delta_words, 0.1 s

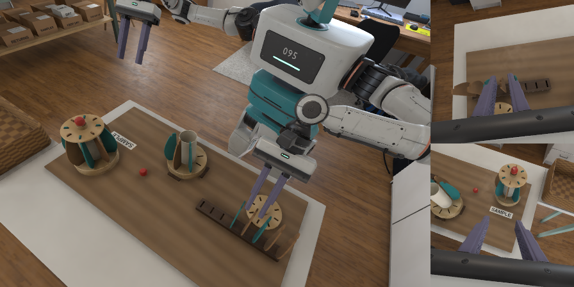R -237 374 675, -19 81 -55, -95 0 33, 56. L 155 482 229, -29 83 -47, -85 0 52, 24. Base. Camera 656, 9 75 66, 99 -11 0

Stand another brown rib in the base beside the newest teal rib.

R right 0 L down 23 tipaway 0 B500500500
